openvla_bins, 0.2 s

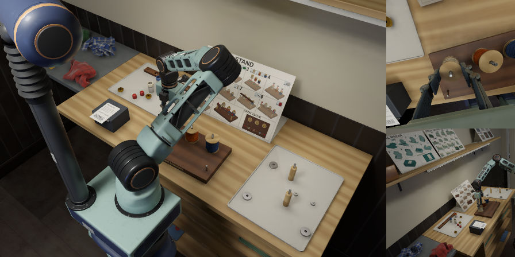R -89 -43 1467, 1 70 71, 83 39 -40, 55. Base. Camera 1103, -1 -71 -71

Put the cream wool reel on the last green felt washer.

128 128 128 128 128 128 127 128 128 128
